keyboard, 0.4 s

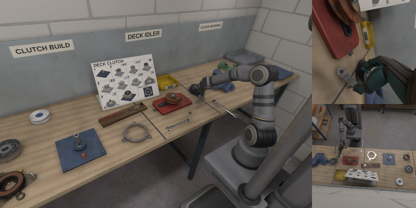R 342 665 1013, 43 86 28, -55 0 84, 42, tips 12 12 105, 20 67 106, 6 67 106. Base. Camera 735, 3 61 79, 100 -5 0

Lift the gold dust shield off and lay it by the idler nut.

> a41 r42 s9 k4 j6 z17 thumb 0 -3 0 index 0 3 0 middle 0 3 0
